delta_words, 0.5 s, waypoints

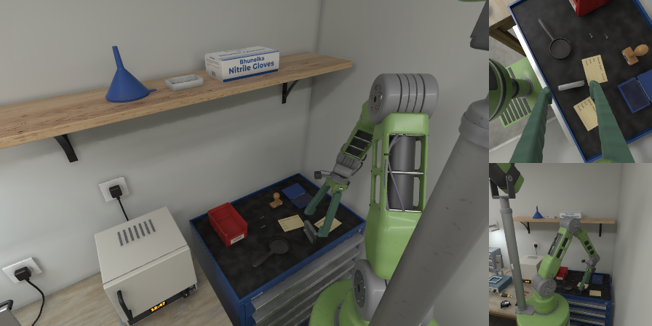R 272 810 763, -28 96 -6, -21 0 98, 106. Camera 902, -2 55 83, 100 3 0

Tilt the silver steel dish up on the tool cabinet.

R left 1 down 40 away 2 ccw 7 tipright 1
